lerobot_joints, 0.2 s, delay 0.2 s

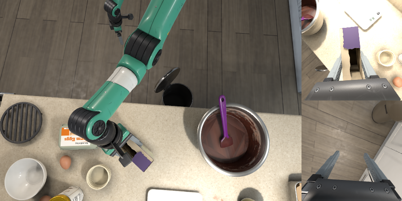R joints -38 29 26 0 -55 38, 275 14 713, 0 0 -100, 0 100 0, 80. L joints 49 61 50 154 104 70, 270 672 1083, -27 35 -90, 80 60 0, 45. Torso joints 452. Base. Camera 205 637 1679, -4 -19 -98, -98 19 0
{"right_j1.pos": -37.8, "right_j2.pos": 28.7, "right_j3.pos": 26.2, "right_j4.pos": 0.0, "right_j5.pos": -54.9, "right_j6.pos": 37.8, "right_grip.pos": 100, "left_j1.pos": 49.2, "left_j2.pos": 60.7, "left_j3.pos": 50.4, "left_j4.pos": 153.8, "left_j5.pos": 103.7, "left_j6.pos": 69.9, "left_grip.pos": 57, "t1.pos": 452.3, "forward.pos": 0.0, "left.pos": 0.0, "turn_left.pos": 0.0}

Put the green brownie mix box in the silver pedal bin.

{"right_j1.pos": -37.8, "right_j2.pos": 28.7, "right_j3.pos": 26.2, "right_j4.pos": 0.0, "right_j5.pos": -54.9, "right_j6.pos": 37.8, "right_grip.pos": 100, "left_j1.pos": 49.2, "left_j2.pos": 63.3, "left_j3.pos": 52.2, "left_j4.pos": 153.2, "left_j5.pos": 107.8, "left_j6.pos": 67.9, "left_grip.pos": 51, "t1.pos": 452.3, "forward.pos": 0.1, "left.pos": 0.0, "turn_left.pos": 0.0}
